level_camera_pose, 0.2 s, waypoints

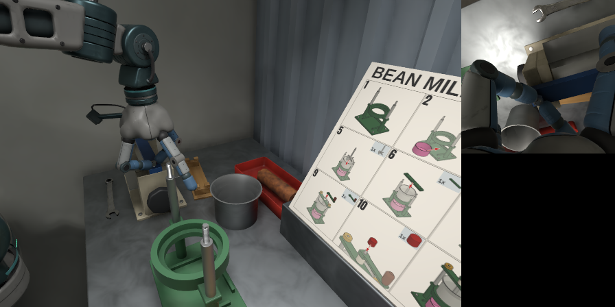R -174 317 509, 0 100 0, 60 0 80, 11, tips 0 -15 127, 113 0 147, 0 15 128, -113 0 147. Base. Camera 431, -1 48 88, 100 2 0
R457579377500600500560500580011t500500500i500500500m500500500r500500500 B500500500

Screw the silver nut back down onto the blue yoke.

R456579377500600500518500598016t500497499i501500499m500502499r499500499
